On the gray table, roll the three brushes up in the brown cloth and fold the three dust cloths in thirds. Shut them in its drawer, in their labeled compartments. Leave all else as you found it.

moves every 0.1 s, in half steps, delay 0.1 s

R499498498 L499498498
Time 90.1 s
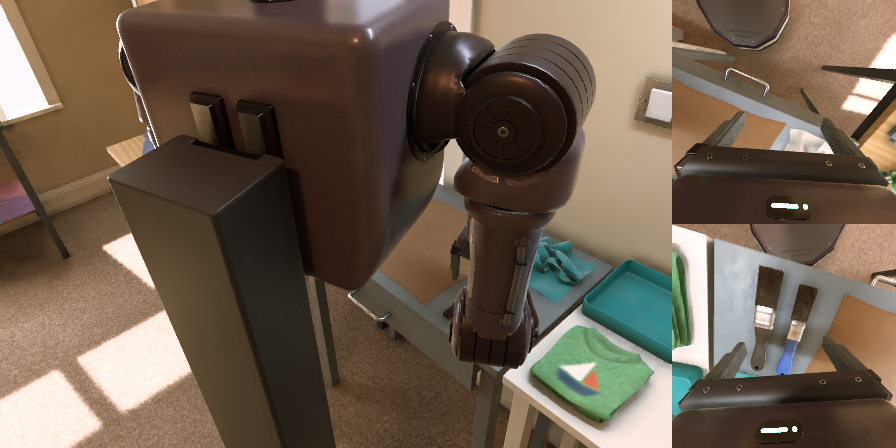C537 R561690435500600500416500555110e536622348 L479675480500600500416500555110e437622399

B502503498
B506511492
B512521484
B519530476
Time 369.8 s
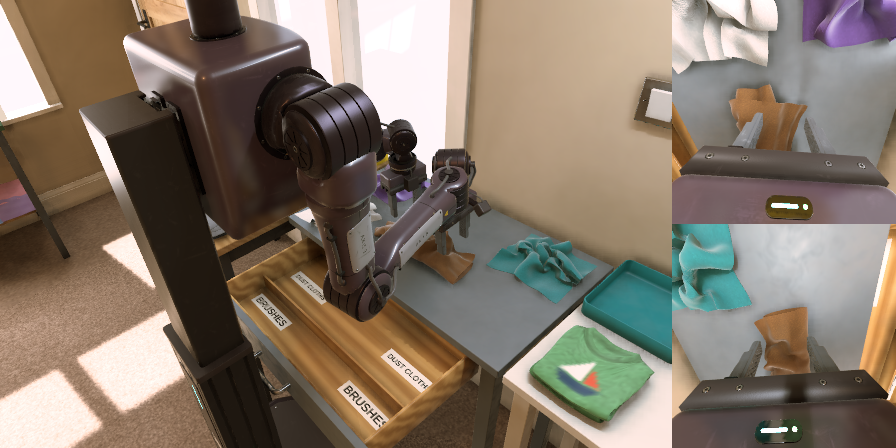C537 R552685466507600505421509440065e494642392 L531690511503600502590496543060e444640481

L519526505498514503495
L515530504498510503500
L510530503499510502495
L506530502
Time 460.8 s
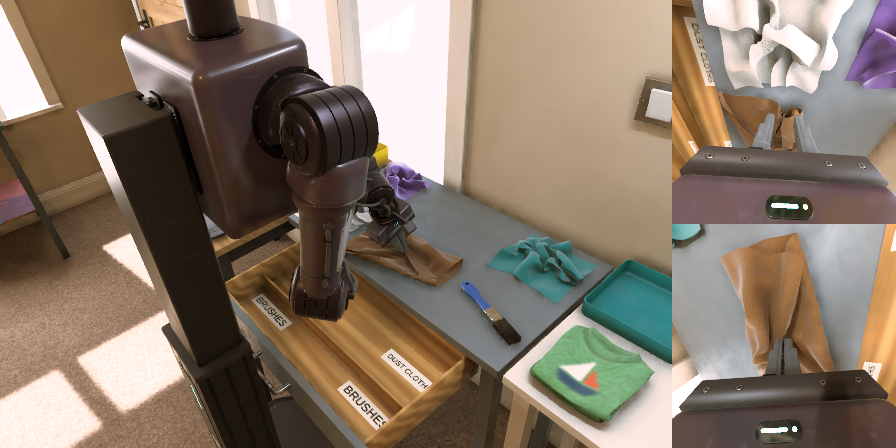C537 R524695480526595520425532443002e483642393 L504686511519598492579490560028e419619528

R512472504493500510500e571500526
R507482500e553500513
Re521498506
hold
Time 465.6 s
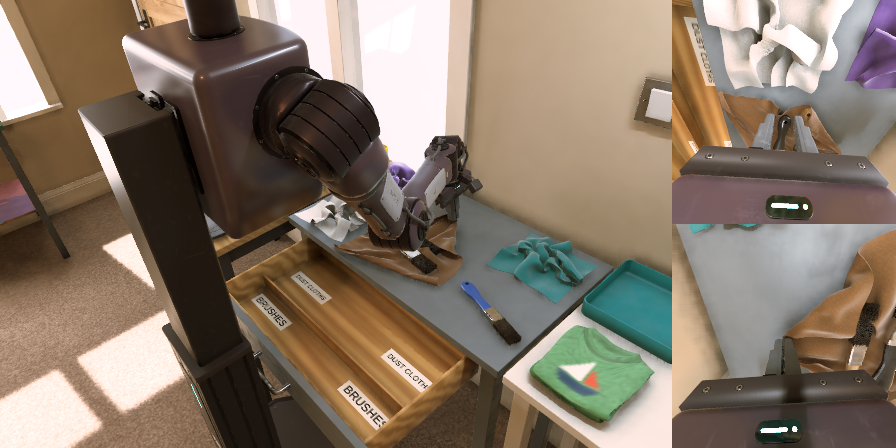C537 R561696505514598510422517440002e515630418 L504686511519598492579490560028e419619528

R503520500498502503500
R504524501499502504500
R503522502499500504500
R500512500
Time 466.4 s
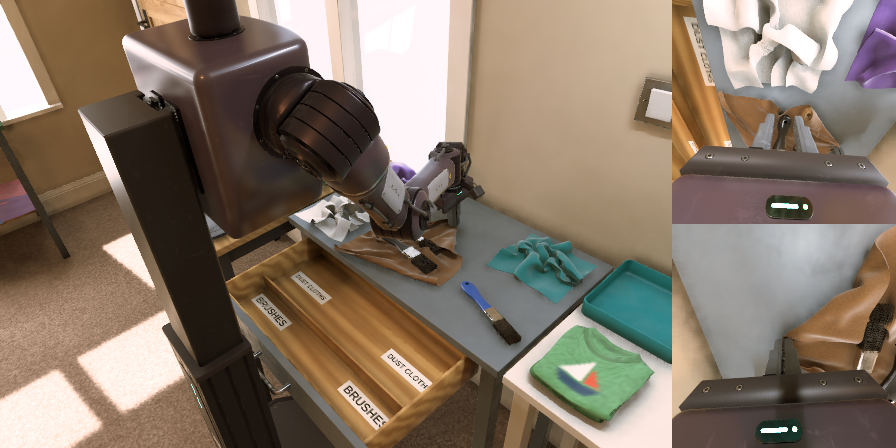C537 R562701506511599509421514441002e516628422 L504685511519598492579490560028e419619528

R500498497500500500528
hold
hold
hold
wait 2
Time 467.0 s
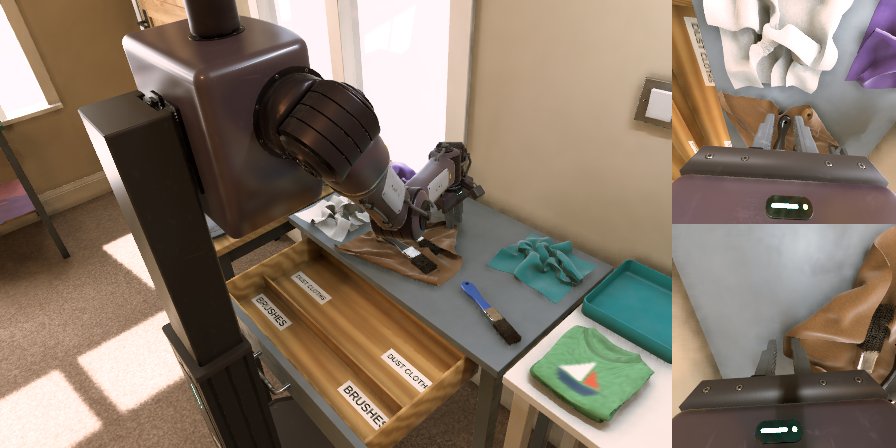C537 R562701506511599508421514441027e516628422 L504686511519598492579490560028e419619528

hold
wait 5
R504472498501500498520
R505446496502500497500
R489450484504500495500
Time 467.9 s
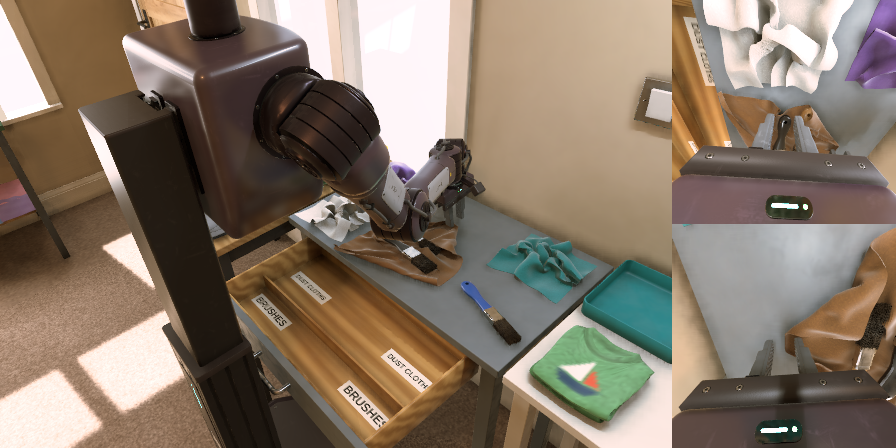C537 R562697506512599509421515441030e516628421 L504686511519598492579490560028e419619528

R469468469
R462474461502500497500
R461476462502500497500
R456488459
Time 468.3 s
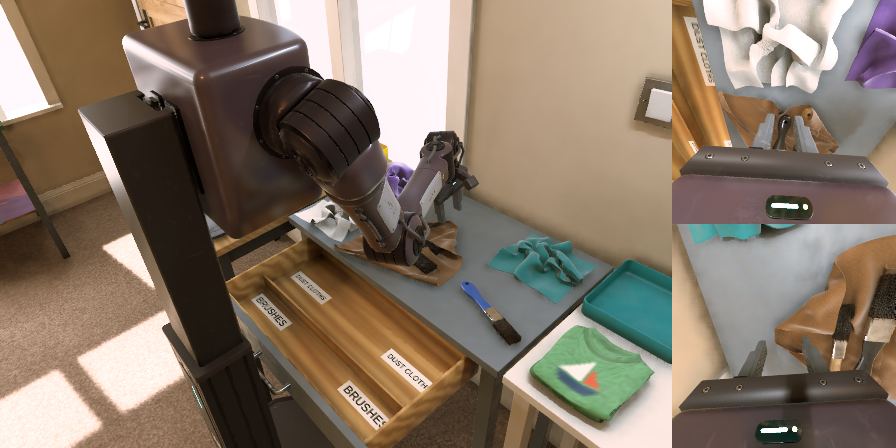C537 R556690500515598511422519441050e512634412 L504685511519598492579490560028e419619528

R450498457499500502500
R447502454498500503500
R447500454498500503500
R447502454498500503500
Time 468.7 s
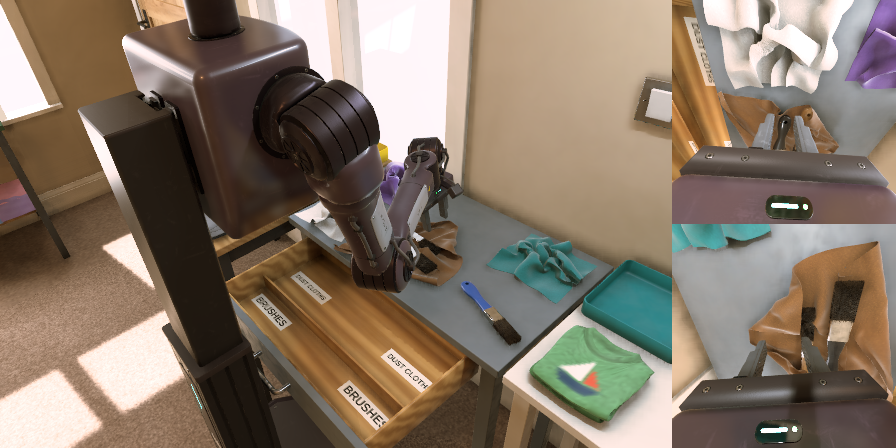C537 R545689491514598511421518441050e506639402 L504686511519598492579490560028e419619528

R448504456498500503500
R458512463496500505500
R465522470495500506500
R469528474494500508500
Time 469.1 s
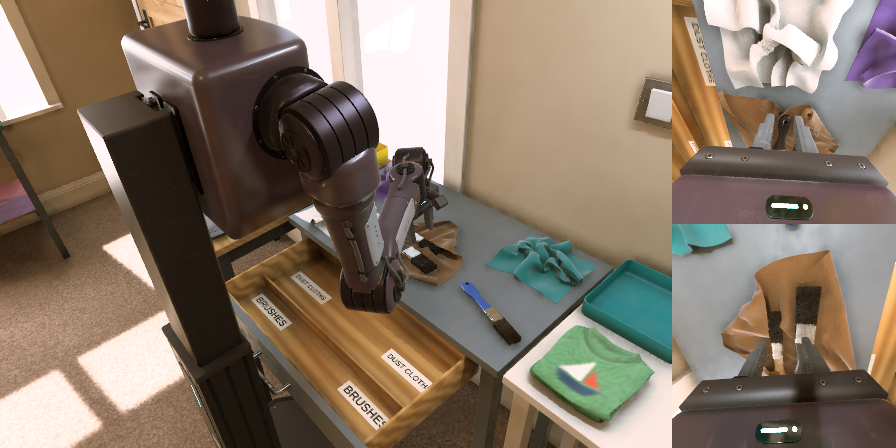C537 R534692482511599508421513441050e500642392 L504685511519598492579490560028e419619528

R473526477494500508500
R482514484
R493504492
hold
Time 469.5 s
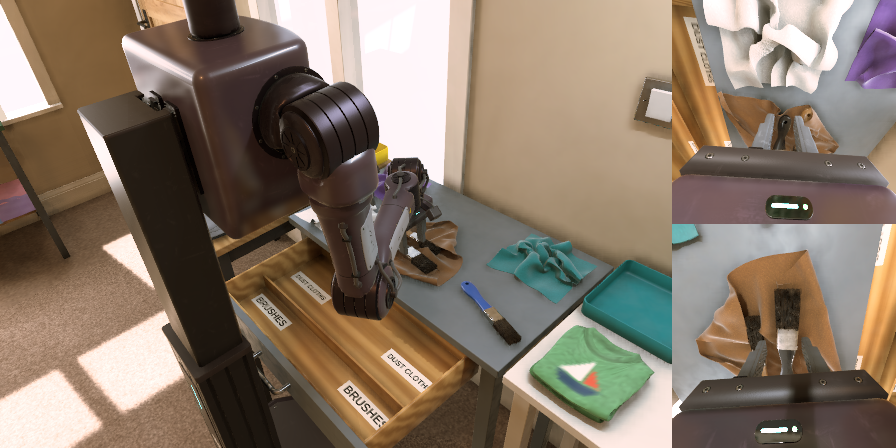C537 R530695479507600505420509440050e497642390 L504686511519598492579490560028e419619528

hold
R501508498498500503500
R500516497496498505500
R498520499495498506500
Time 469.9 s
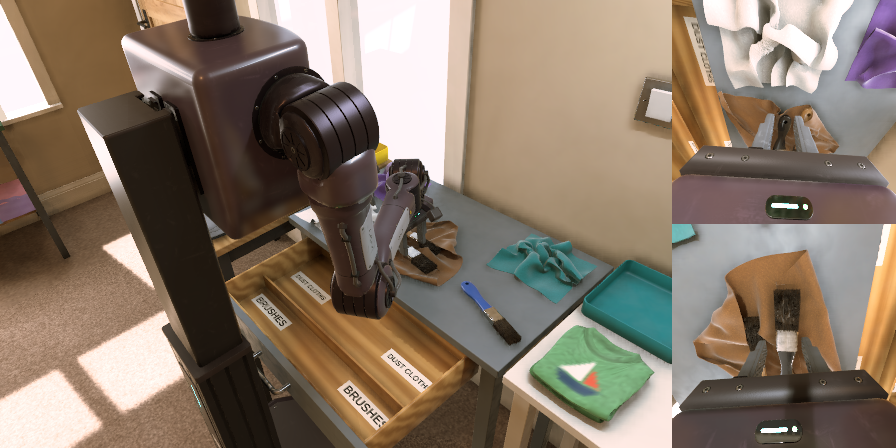C537 R530697479506600504420507440050e497642391 L504686511519598492579490560028e419619528

R498520499495500506500
R498520496495500506500
R498518496496500505500
R500510497
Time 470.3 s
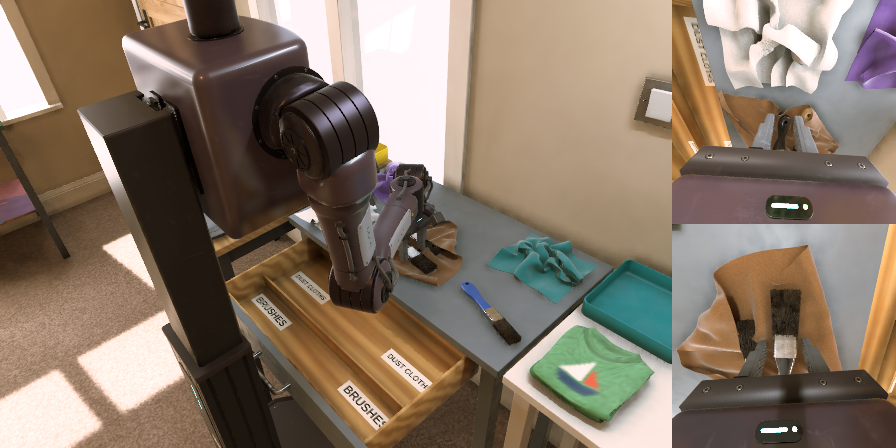C537 R530702479501600500420501439050e496642394 L504686511519598492579490560028e419619528

hold
hold
hold
hold
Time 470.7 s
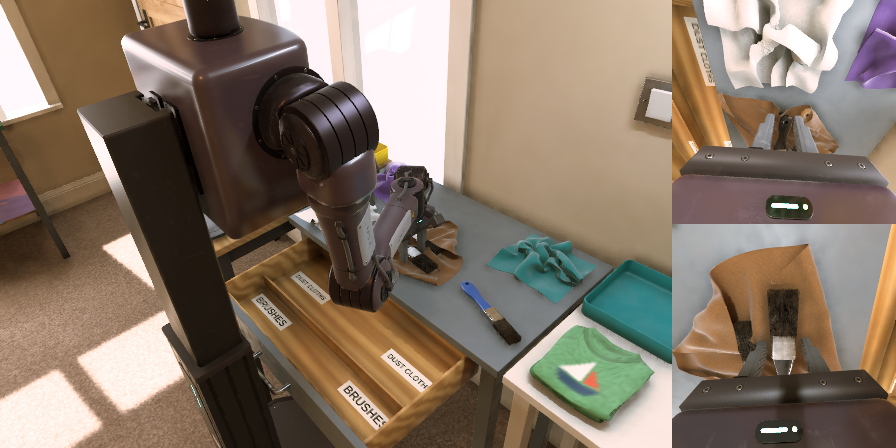C537 R530702479500600500420500439050e496642395 L504686511519598492579490560028e419619528

hold
hold
R500500497500500500497
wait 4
R500500497500500500497
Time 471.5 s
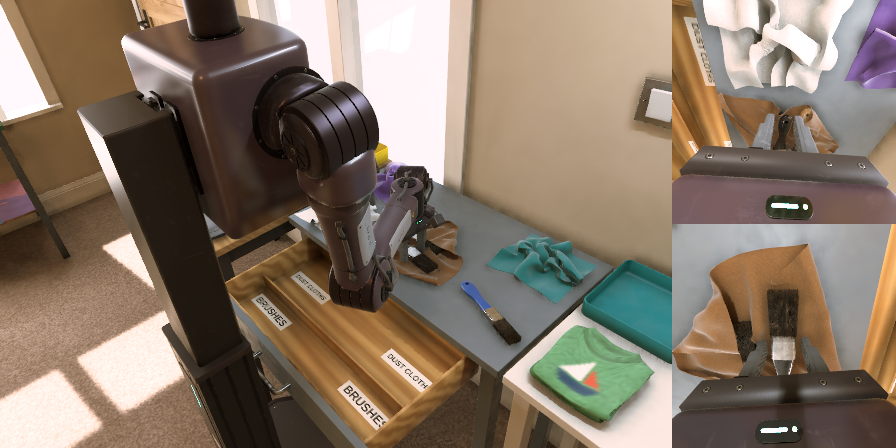C537 R530703479500600500420500439046e496642395 L504686511519598492579490560028e419619528

hold
R498498499500500500497
hold
R500498497502500501497
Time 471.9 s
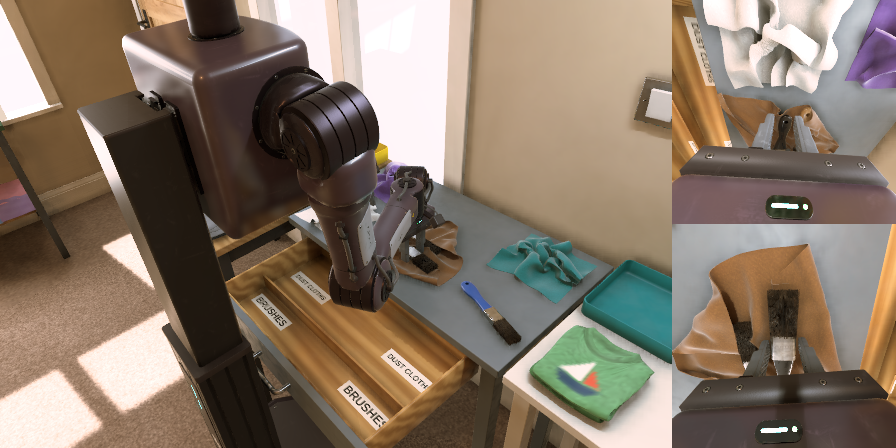C537 R530703479500600500420500439040e496642395 L504686511519598492579490560028e419619528

hold
R500500497500500500497
hold
R500498497500500500497
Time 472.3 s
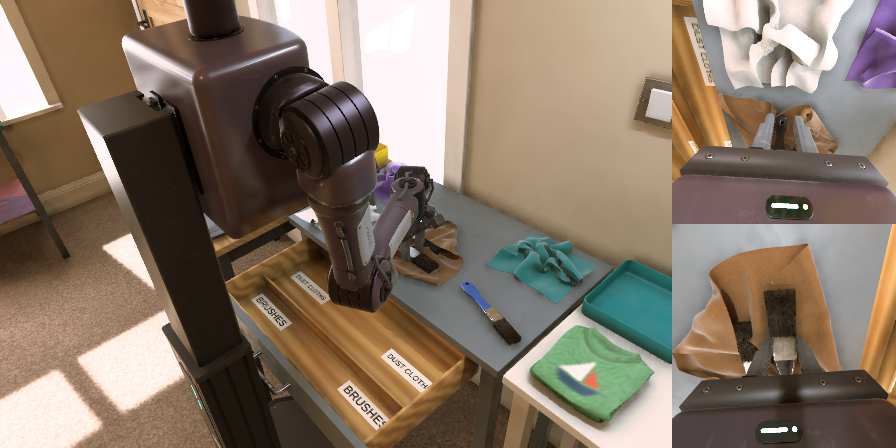C537 R530703479500600500420500439035e496642395 L504686511519598492579490560028e419619528

hold
R500500497500500500497
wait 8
R501480496501500498500
R502462494504500495500
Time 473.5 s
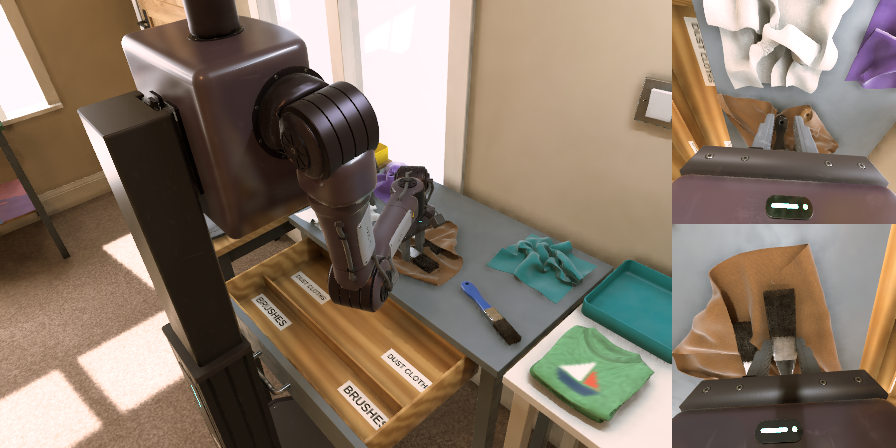C537 R530702479500600500420500439035e496642395 L504686511519598492579490560028e419619528

R503454492505500494500
R502458491504500495500
R501474496504500498500
R500490497
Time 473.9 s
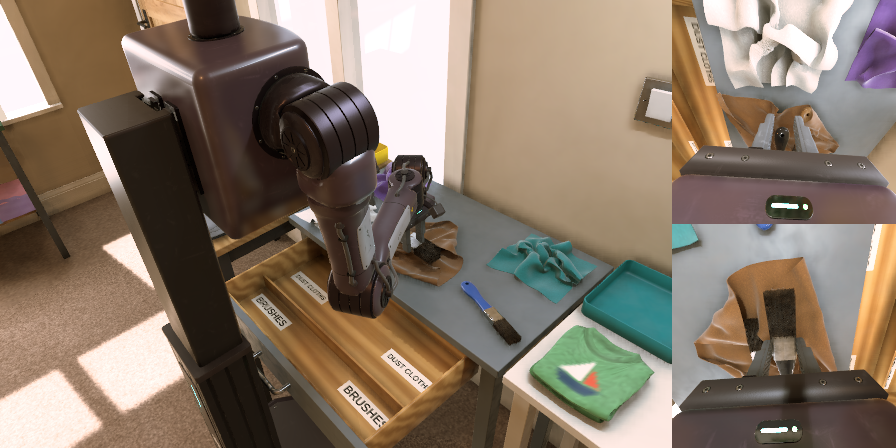C537 R530693478504600503421505439035e495642392 L504685511519598492579490560028e419619528

hold
hold
R511494466501500498500
R524488433502500497500
R526486419504500495500
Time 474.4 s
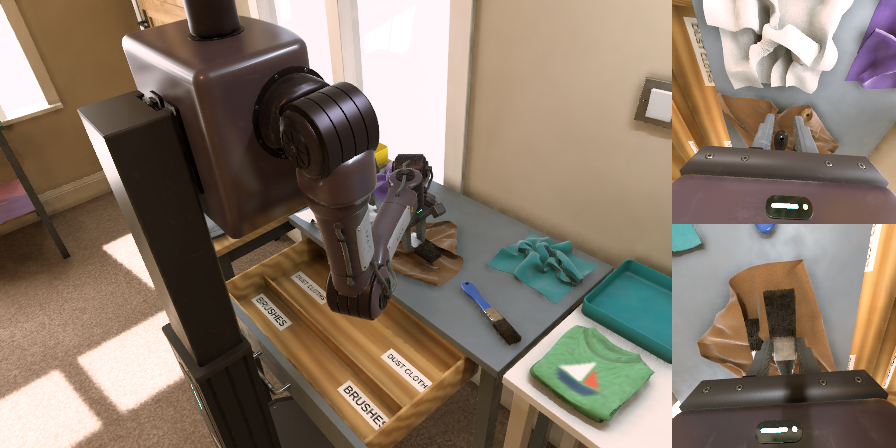C537 R532692473505600504421506440035e493643386 L504686512519598492579490560028e419619528

R525486421
R524486423501502496500
R525488424501502496500
R525496424501500498500
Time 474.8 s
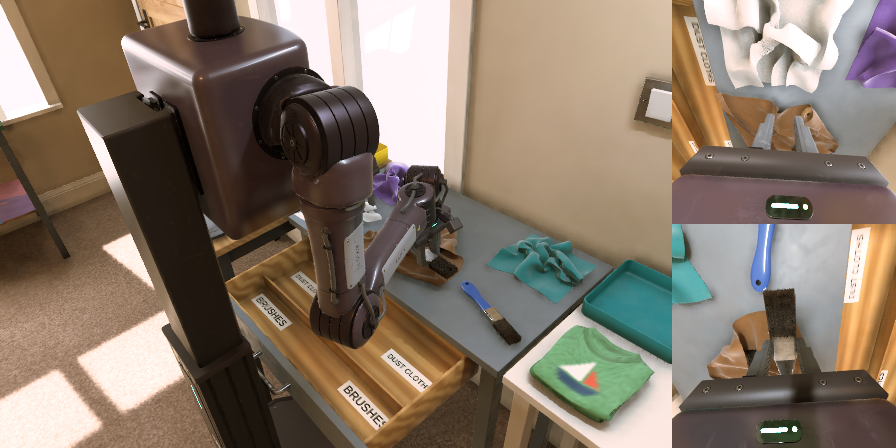C537 R537690458507600506420509440035e488642377 L504685511519598492579490560028e419619528

R524504425
R526508427499500502500
R526510427
R525510428497500500500
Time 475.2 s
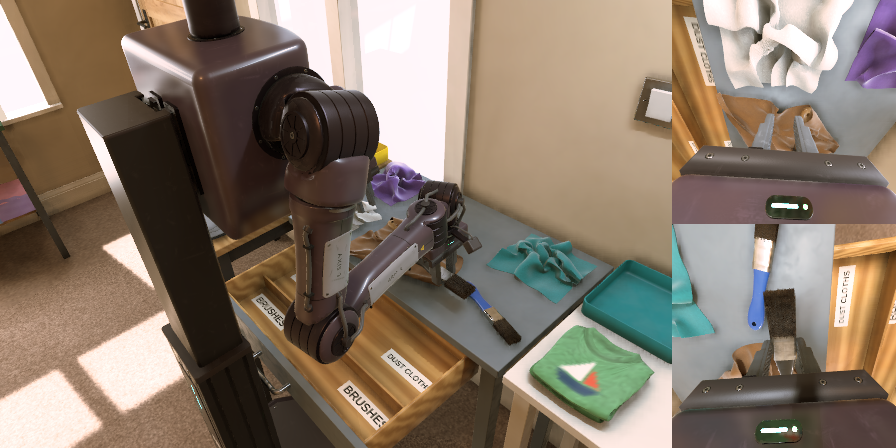C537 R544690440507600506420509440035e477640371 L504685511519598492579490560028e419619528

R524508425496500502500
R526508427
R526512429499500502500
R523528437495500506500
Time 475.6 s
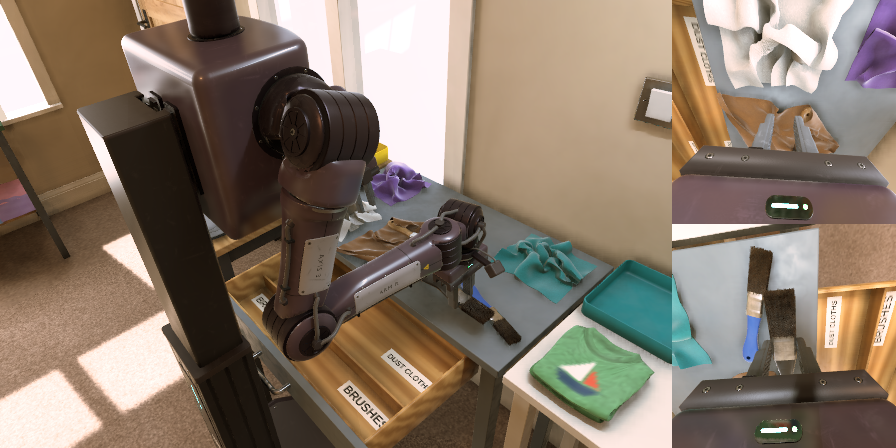C537 R549692426506600504420508440035e471639373 L504686511519598492579490560028e419619528

R519542449492500511500
R512530471494500508500
hold
hold
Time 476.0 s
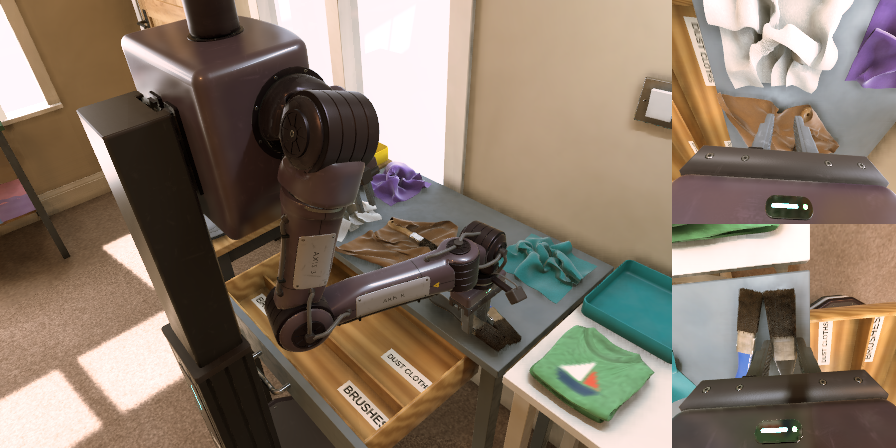C537 R553699416500600500420500440035e472640377 L504686511519598492579490560028e419619528

hold
hold
hold
R500500500
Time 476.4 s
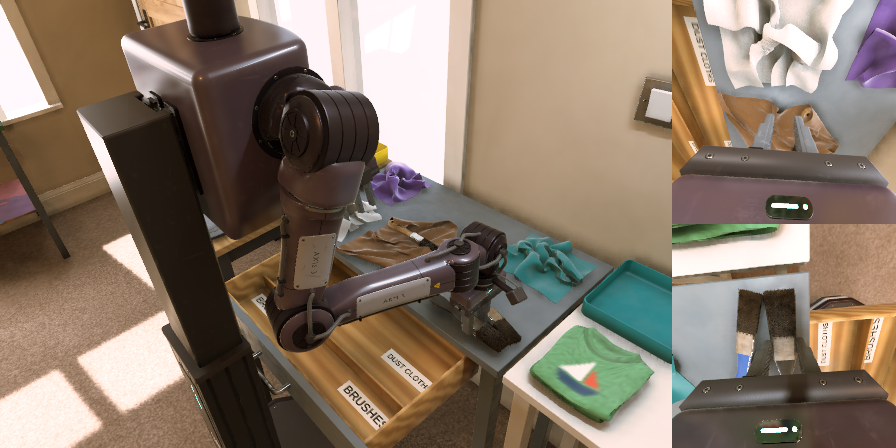C537 R553699416500600500420500440035e472640377 L504686511519598492579490560028e419619528

R502500501
hold
hold
hold
R497502498
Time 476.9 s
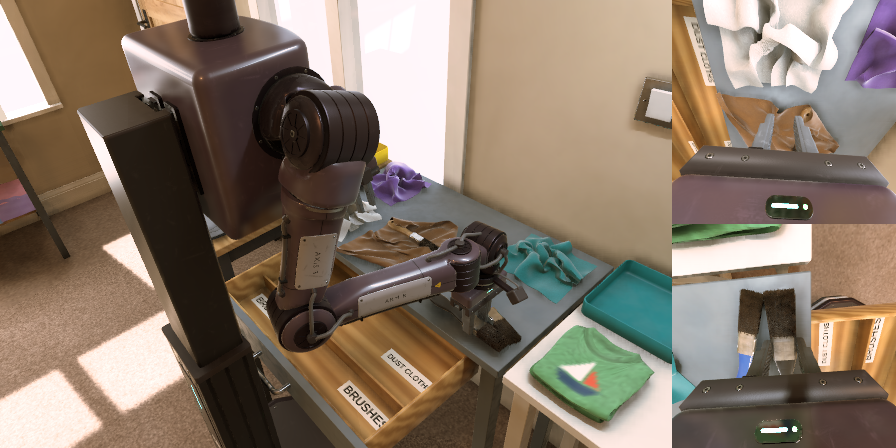C537 R553699416500600500420500440035e472640377 L504686511519598492579490560028e419619528

R497506498
R498508499499500502500
R498510499
R498510499
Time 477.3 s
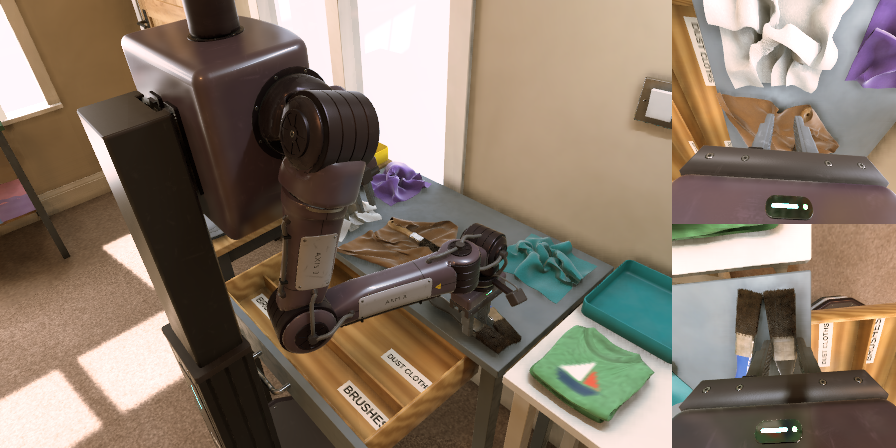C537 R553701416500600500420500440035e473640376 L504685511519598492579490560028e419619528

R497510498
R497508498
R498504499
hold
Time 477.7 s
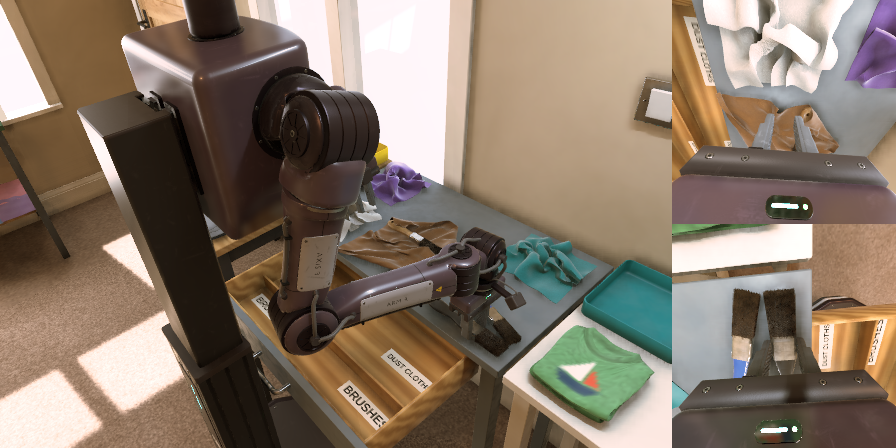C537 R553703416500600500420500440035e473640376 L504685511519598492579490560028e419619528

R498498499
hold
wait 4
R501500498500500500513
hold
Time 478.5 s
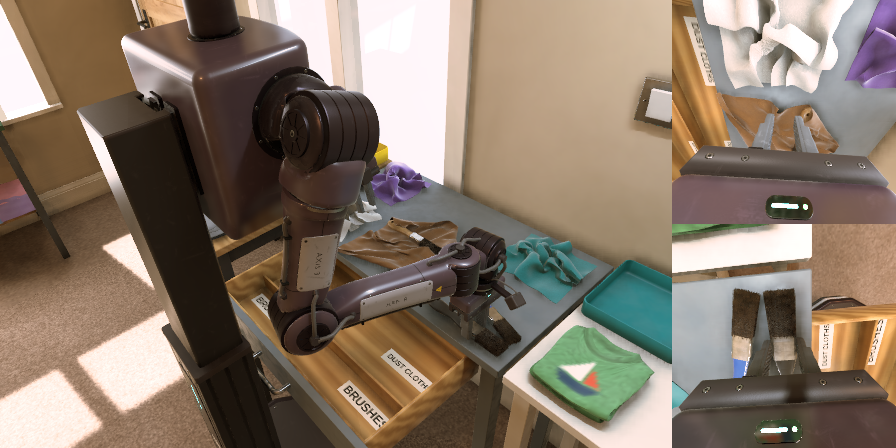C537 R553703416500600500420499440035e473640376 L504685511519598492579490560028e419619528

hold
hold
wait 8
R497498498
hold
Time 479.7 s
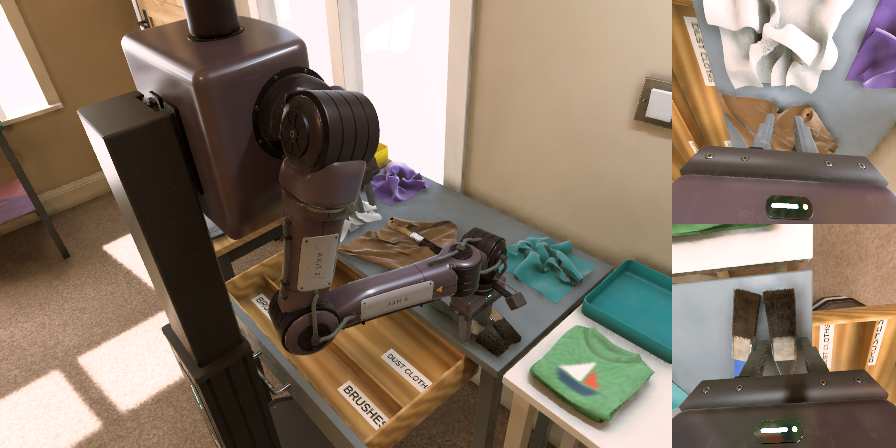C537 R553703416500600499420499440048e473640376 L504686511519598492579490560028e419619528

hold
hold
R500466503504500495500
R501438508507500490500
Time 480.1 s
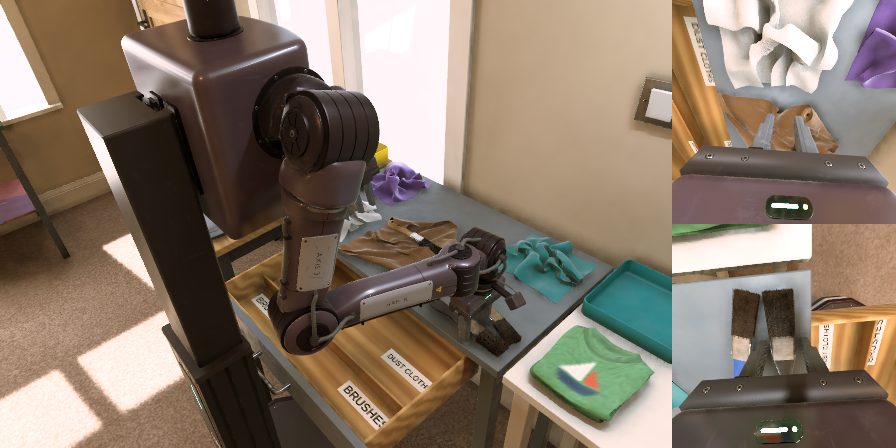C537 R553702416500600500420500440048e473640376 L504686511519598492579490560028e419619528

R495444526507500490500
R489468547506500492500
R489478554505500494500
R489478554506500495500
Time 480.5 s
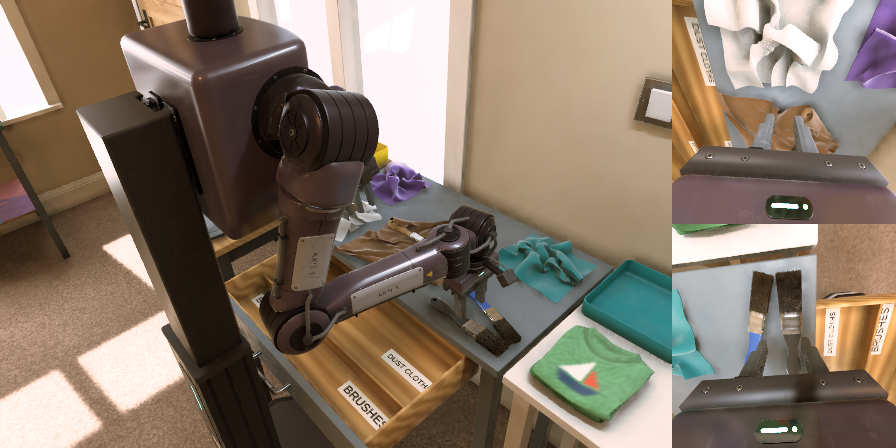C537 R552692424507600505421509440048e470639376 L504685511519598492579490560028e419619528

R487478556506500495500
R486480557505500494500
R486486565
R484496573
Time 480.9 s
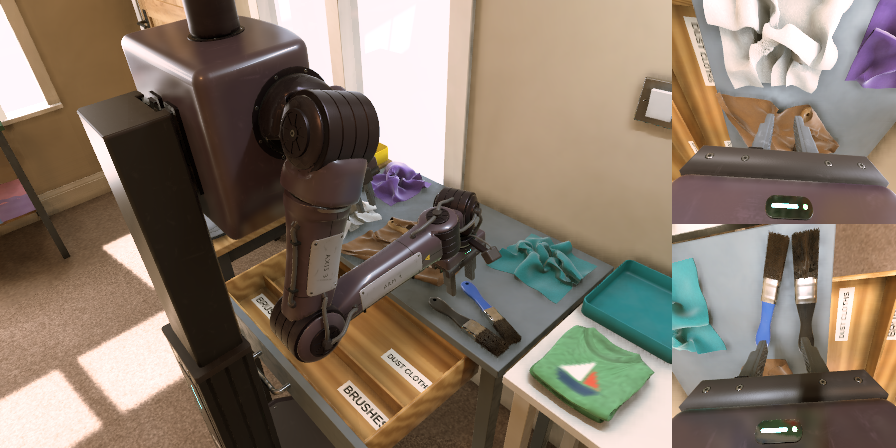C537 R549687439511599508421514440048e478641372 L504685511519598492579490560028e419619528

R486500577503500500500
R485500579
R483498578501500498500
R483498578502500497500
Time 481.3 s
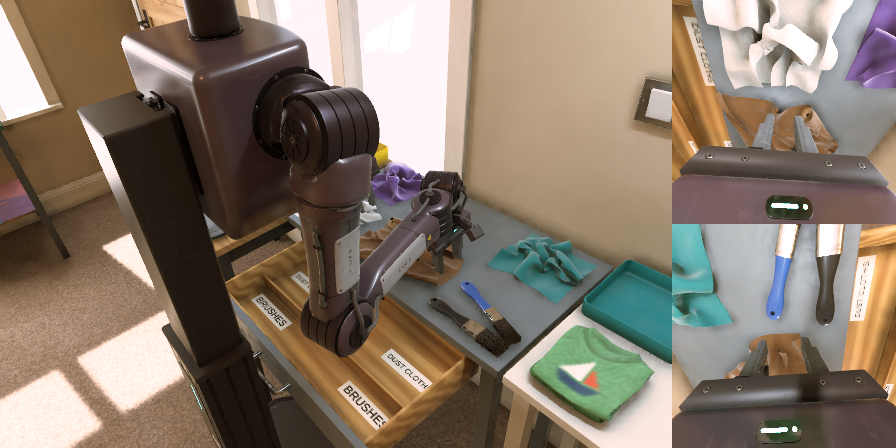C537 R546688454512599509421515441048e486642375 L504686511519598492579490560028e419619528

R485500576
R483500578
R483498578503500500500
R485500576
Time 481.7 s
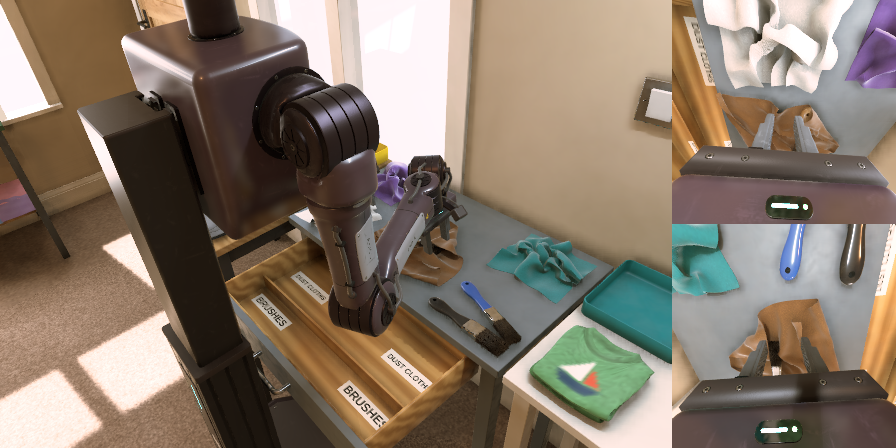C537 R542688474513599510421517441048e498642386 L504686511519598492579490560028e419619528

R481512571500500500500
R477522566498500503500
R477526563498500506500
R478524559498498506500
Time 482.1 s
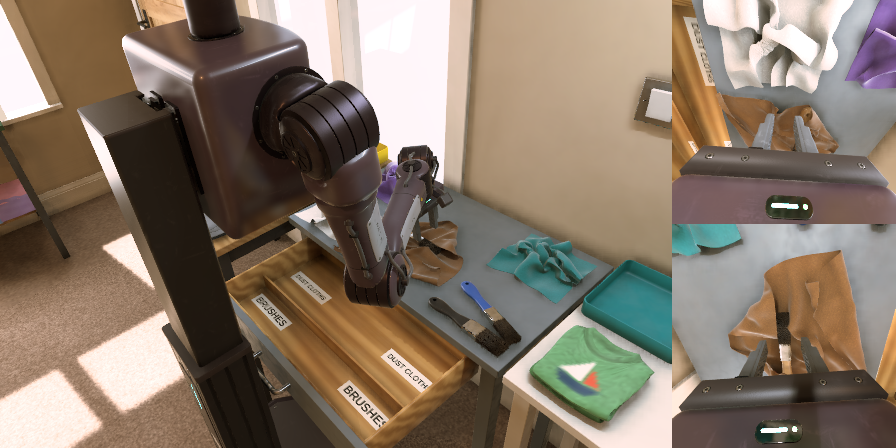C537 R538692489511599508421514441048e503640399 L504686511519598492579490560028e419619528

R486514535
hold
hold
hold
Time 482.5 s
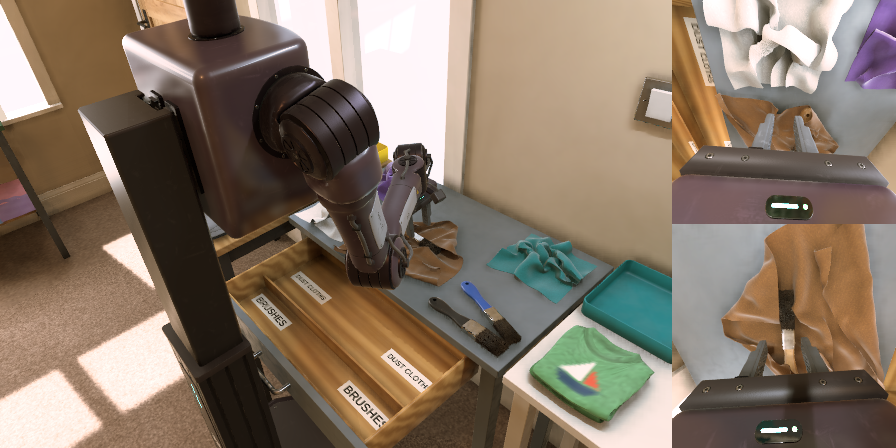C537 R536694494510599507421512440048e504639403 L504686511519598492579490560028e419619528

hold
hold
hold
hold
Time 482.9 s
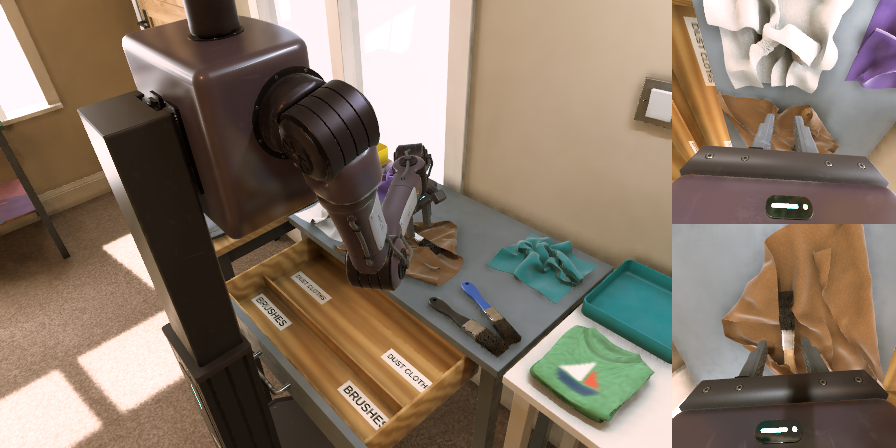C537 R536694494510599508421512440048e504639403 L504686511519598492579490560028e419619528

hold
Re512496507
R500502497499500502496
R500510497496502505500
R497520498494500508500
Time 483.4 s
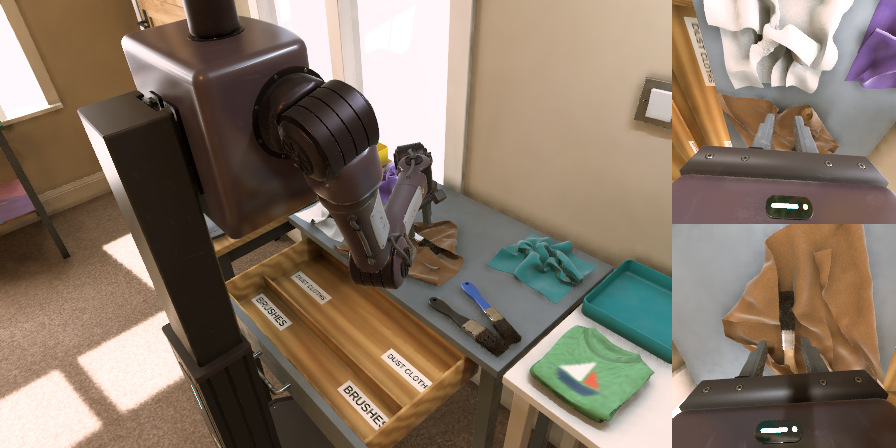C537 R536694494510599507421512440048e505639404 L504686511519598492579490560028e419619528

R497522498493500510500
R497520498494500508496
R497518498495500506500
R498516496496500505496
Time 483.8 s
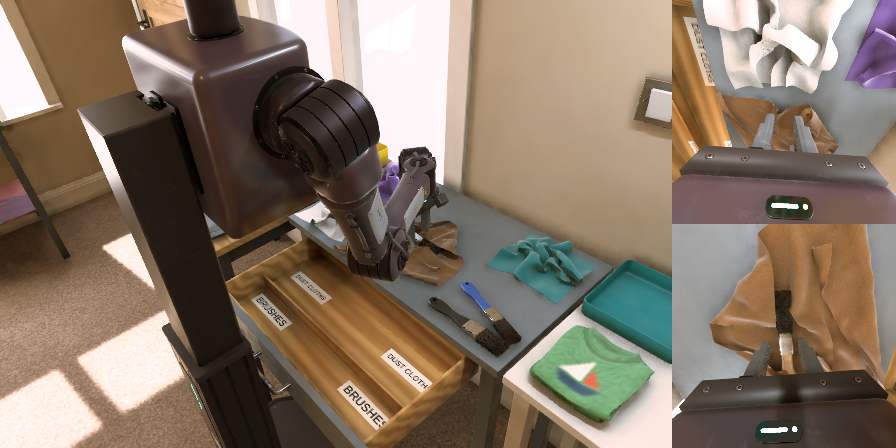C537 R536699494503600502420504440040e504637408 L504686511519598492579490560028e419619528

R500514497e513492515
R500512497500500503500
R500508497
R498502499499500502500
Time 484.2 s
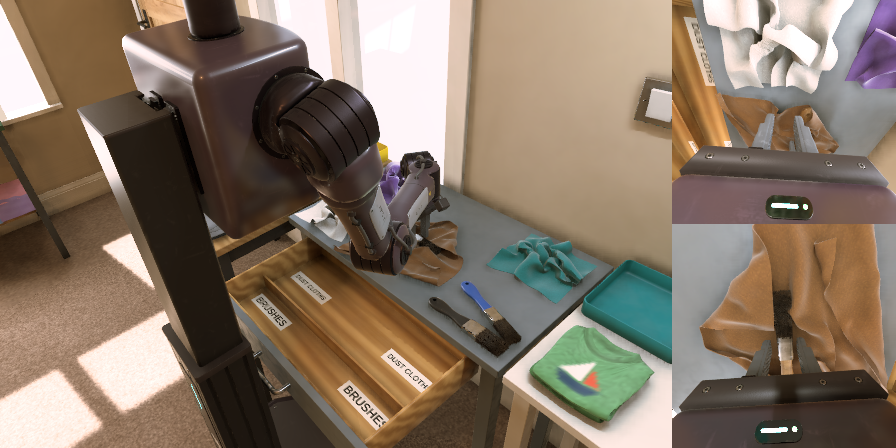C537 R536703494500600500420500440036e506636410 L504686511519598492579490560028e419619528

hold
hold
hold
hold
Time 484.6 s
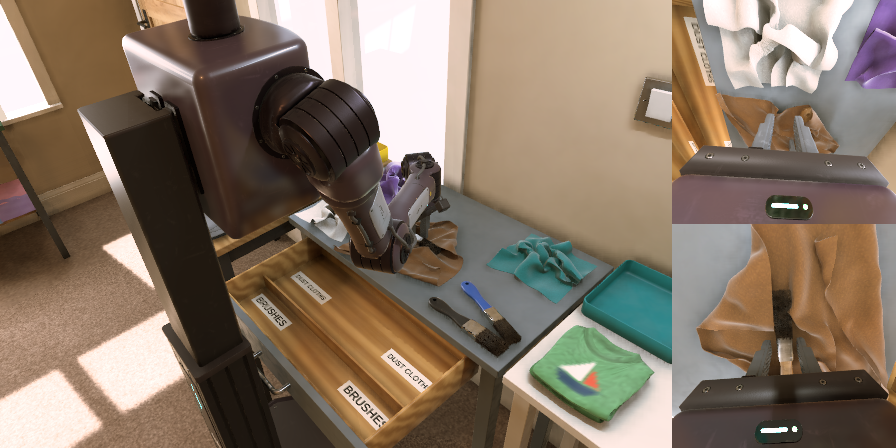C537 R536703494500600500420500440036e506636411 L504686511519598492579490560028e419619528

R501498496
hold
R501498496
hold
hold
R500498497500500500497
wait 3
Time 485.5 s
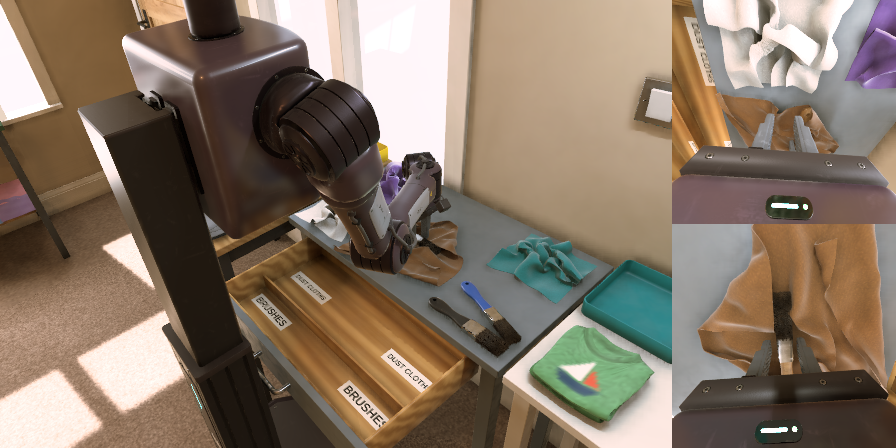C537 R536703494500600499420499440036e506636411 L504686511519598492579490560028e419619528

hold
R498498499500500500497
hold
R500500497501500498497
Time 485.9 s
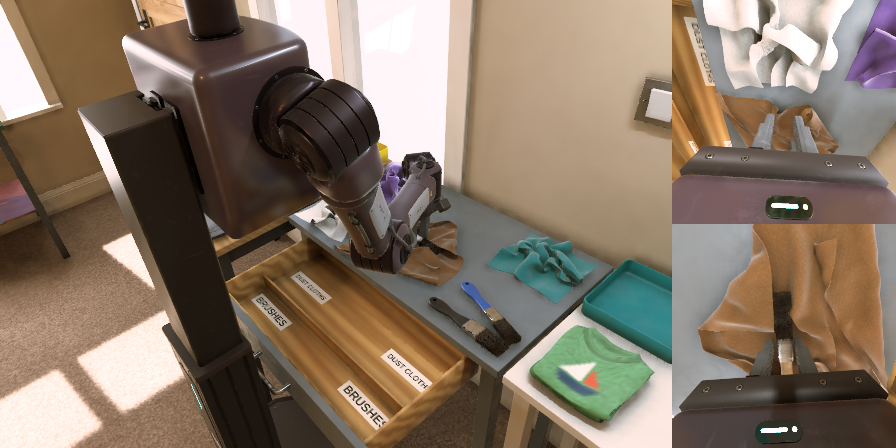C537 R536703494500600499420499440030e506636411 L504686511519598492579490560028e419619528

hold
R500498497500500500497
hold
R500498497502500501497
